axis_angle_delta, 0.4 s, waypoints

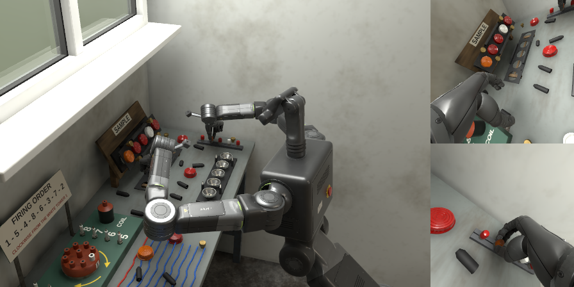R 598 -429 42, 2 -6 -100, 22 -97 6, 9, tips 16 35 124, 24 59 125, 6 59 125, -10 42 56, -22 42 51. L 539 122 154, 0 0 -100, -87 50 0, 74, tips 15 -2 124, 24 -91 125, 6 -91 125, -10 -40 66, -21 -39 60. Base. Camera -294 1261 1132, 39 -77 -51, -88 -47 2

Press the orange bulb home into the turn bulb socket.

right position: -0.2 0.5 2.7; rotation: 0.01 0.03 1.00 3.0; gripper: 0.0; thumb: 0.2 2.2 -0.9; index: -0.3 -1.3 -0.5; middle: 0.0 -1.2 -0.6; ring: 0.0 0.0 0.1; little: 0.0 0.0 0.0
left gripper: 7.5; thumb: 0.0 0.0 0.0; index: 0.0 0.0 0.0; middle: 0.0 0.0 0.0; ring: 0.0 0.0 0.0; little: 0.0 0.0 0.0
base: 0.0 0.0 0.0
